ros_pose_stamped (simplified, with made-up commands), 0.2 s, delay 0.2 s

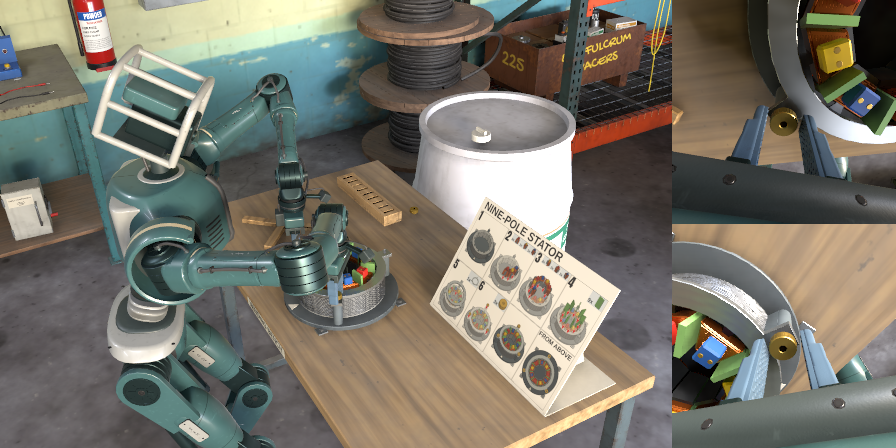R 387 -108 99, -1 0 -100, -37 -93 0, 33. L 311 104 100, 0 0 -100, -1 -100 0, 33. Base. Camera 279 -1450 1130, 7 85 -53, 99 -12 -5
right_pose: {position: {x: 0.3874, y: -0.1079, z: 0.0994}, orientation: {x: 0.982, y: -0.190, z: -0.003, w: 0.000}}
right_gripper: {position: 0.0332}
left_pose: {position: {x: 0.3108, y: 0.1040, z: 0.0995}, orientation: {x: -1.000, y: 0.006, z: 0.000, w: 0.002}}
left_gripper: {position: 0.0327}
base: {forward: 0.0000, left: 0.0000, turn_left: 0.000}

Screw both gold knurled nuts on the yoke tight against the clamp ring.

right_pose: {position: {x: 0.3872, y: -0.1080, z: 0.0993}, orientation: {x: 0.960, y: 0.278, z: -0.002, w: 0.002}}
left_pose: {position: {x: 0.3109, y: 0.1041, z: 0.0994}, orientation: {x: -0.892, y: -0.453, z: -0.003, w: 0.003}}
